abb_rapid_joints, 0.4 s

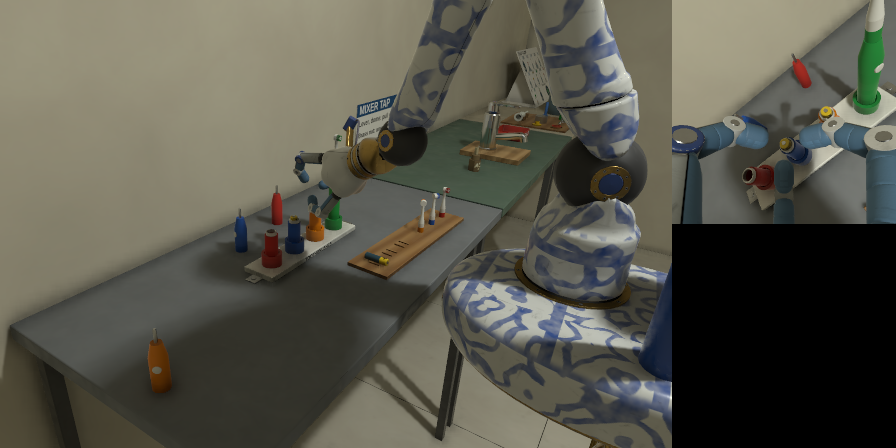R joints -20 18 -8 144 37 -41 140, 525 1 946, 80 -24 -55, -60 -35 -72, 31, tips 0 -23 132, 20 12 133, -20 12 133. Torso joints 514. Base. Camera 40 739 1274, 46 -79 -41, -86 -51 4
MoveAbsJ [-20.3,18.3,-7.8,144.4,36.5,-40.7,139.6], vmax, fine, tool0;
g_MoveTo 30.5;
Set_thumb [0.0,-23.4,132.3];
Set_index [20.0,11.7,132.7];
Set_middle [-20.2,11.7,132.8];
Set_torso [513.6];
Set_base [0.0,0.0,0.0];

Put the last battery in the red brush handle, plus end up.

MoveAbsJ [-6.2,8.0,-8.8,143.8,21.3,-4.1,134.3], vmax, fine, tool0;
g_MoveTo 30.8;
Set_thumb [0.0,-22.9,132.3];
Set_index [19.7,11.8,132.7];
Set_middle [-20.2,11.4,132.7];
